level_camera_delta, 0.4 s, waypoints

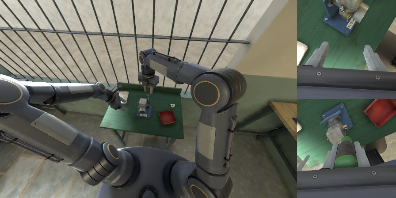R 0 463 428, 0 100 1, 87 0 -49, 29. L -162 572 389, 47 87 17, 34 0 -94, 70. Base. Head 9 52. Camera 1535, 0 79 61, 100 0 0

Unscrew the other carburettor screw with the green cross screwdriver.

R499502500499387500490 L500500500 B500500500
